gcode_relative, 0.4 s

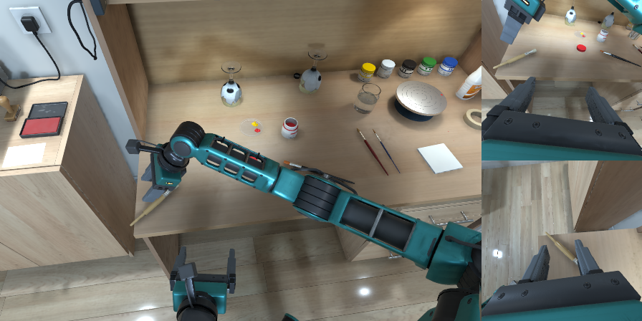R 702 -57 109, 40 39 -83, 76 -65 6, 49. L 469 -13 120, 50 -71 -50, -82 -57 0, 94. Camera 294 125 771, 34 -48 -81, -80 -60 2

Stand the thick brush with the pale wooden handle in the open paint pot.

T1 G91 G1 X0.2 Y-0.3 Z-34.7
T2 G91 G1 X-0.5 Y-0.3 Z-33.6
